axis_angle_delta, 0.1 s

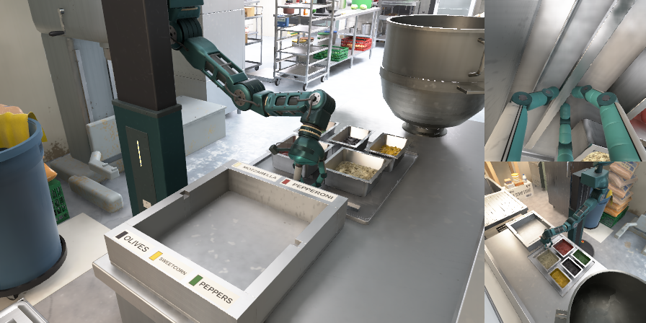R -22 -563 881, 7 0 -100, 100 0 7, 25, tips 0 -21 153, 18 10 153, -18 10 153. Base. Camera -872 -986 1446, 70 54 -46, 61 -80 -1

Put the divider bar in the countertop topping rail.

position: 0.1 0.0 -0.2; rotation: 0.65 -0.73 0.22 0.1; gripper: 0.7; thumb: 0.0 0.8 -0.5; index: -1.1 -0.6 -0.7; middle: 1.1 -0.6 -0.7
base: 0.0 0.0 0.0
